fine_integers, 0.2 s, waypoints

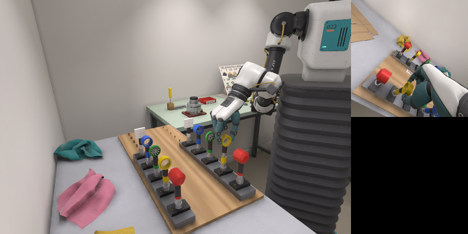R 451 -327 163, 0 0 -100, 77 -64 0, 21, tips 15 21 125, 15 68 125, 6 45 63, -10 42 56, -22 42 51. Base. Camera 1061 -222 459, -86 -39 -34, -41 91 -4
45072,-32727,16268,28451,13316,10,2084,1501,2072,12456,1542,6797,12528,619,4515,6280,-1049,4217,5583,-2212,4186,5085,0,0,0

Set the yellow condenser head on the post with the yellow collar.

45116,-32732,15669,28452,13316,22,539,1624,3640,12146,1761,5431,12217,622,4438,6331,-1071,4238,5565,-2169,4187,5074,2,5,0
